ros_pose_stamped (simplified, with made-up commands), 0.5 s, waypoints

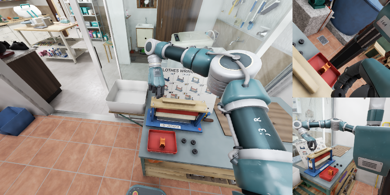R 531 5 246, -1 1 -100, -96 -26 1, 18, tips 15 30 124, 24 63 125, 7 63 125, -10 42 56, -22 42 51. Base. Camera 136 10 623, 69 10 -72, 14 -99 0
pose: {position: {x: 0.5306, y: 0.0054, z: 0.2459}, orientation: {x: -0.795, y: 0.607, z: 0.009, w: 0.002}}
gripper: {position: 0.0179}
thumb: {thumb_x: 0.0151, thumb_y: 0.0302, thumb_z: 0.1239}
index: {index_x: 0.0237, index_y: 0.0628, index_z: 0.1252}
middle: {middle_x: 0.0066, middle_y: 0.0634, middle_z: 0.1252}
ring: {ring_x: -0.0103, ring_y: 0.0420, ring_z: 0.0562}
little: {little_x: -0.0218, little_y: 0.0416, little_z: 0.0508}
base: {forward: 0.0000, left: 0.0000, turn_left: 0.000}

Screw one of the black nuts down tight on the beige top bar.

pose: {position: {x: 0.5572, y: 0.0276, z: 0.2416}, orientation: {x: -0.855, y: 0.519, z: 0.000, w: 0.004}}
gripper: {position: 0.0031}
thumb: {thumb_x: 0.0163, thumb_y: 0.0411, thumb_z: 0.1210}
index: {index_x: 0.0227, index_y: 0.0572, index_z: 0.1238}
middle: {middle_x: 0.0064, middle_y: 0.0571, middle_z: 0.1230}
ring: {ring_x: -0.0096, ring_y: 0.0415, ring_z: 0.0568}
little: {little_x: -0.0211, little_y: 0.0408, little_z: 0.0514}
base: {forward: 0.0000, left: -0.0001, turn_left: -0.001}
